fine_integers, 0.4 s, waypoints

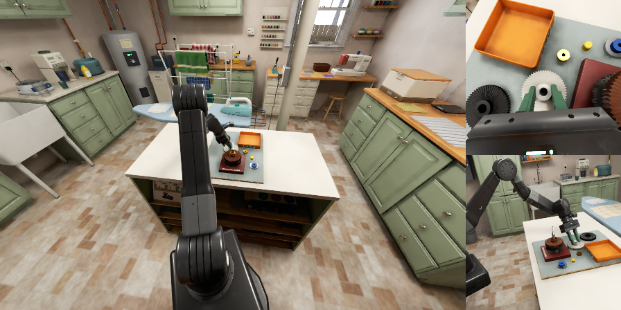R 643 -288 42, -5 -49 -87, -100 9 0, 31. Camera -89 -30 669, 70 -26 -67, -35 -94 0
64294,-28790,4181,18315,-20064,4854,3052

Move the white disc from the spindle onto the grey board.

64292,-28797,4108,18319,-20049,4827,5252
